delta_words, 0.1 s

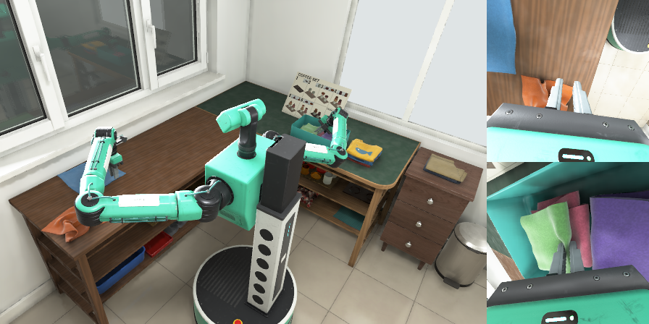R 537 1156 1917, -47 81 34, 65 58 -48, 8. L -534 1015 1233, 1 100 0, 79 -1 -61, 18. Base. Camera 1963, 3 60 80, 100 -5 0

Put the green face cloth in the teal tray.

R right 2 tipnear 1 open 15 L right 0
